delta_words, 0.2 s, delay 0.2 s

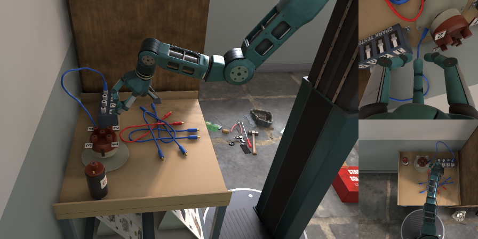R -189 579 797, -67 72 -19, -43 -58 -69, 24, tips 0 -23 152, 20 12 153, 12 -7 130. Base. Camera 705, 3 62 79, 100 -5 0

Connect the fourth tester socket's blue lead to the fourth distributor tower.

R left 75 up 22 near 4 tipaway 11 ccw 3 tipleft 11t500500500i500500500m500500500 B500500500
